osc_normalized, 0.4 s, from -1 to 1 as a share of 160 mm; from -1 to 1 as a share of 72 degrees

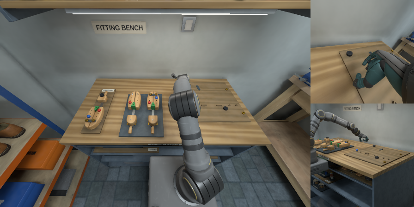R 649 -40 78, 34 23 -91, 54 -84 -1, 18, tips 14 18 91, 14 61 92, 6 37 62. Base. Head 0 49. Camera 18 159 622, 65 0 -76, 0 -100 0

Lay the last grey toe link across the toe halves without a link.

[0.233, -0.632, -0.105, 0.032, -0.083, -0.217, 0.55, 0.000, 0.000, 0.000, 0.000, 0.000, 0.000, 0.000, 0.000, 0.000, 0.000, 0.000, 0.000, 0.000, 0.000]
